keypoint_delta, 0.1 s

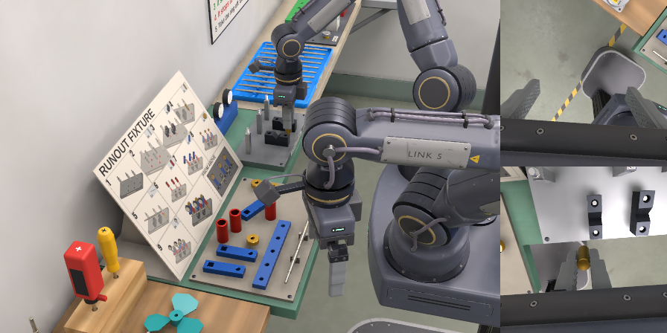R 61 871 1363, 0 100 0, 30 0 95, 15. L 83 665 666, 0 100 0, -15 0 99, 110. Base. Camera 1775, -2 59 80, 100 4 0

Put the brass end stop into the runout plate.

R503501552505501514496501486 L500500500 B500500500
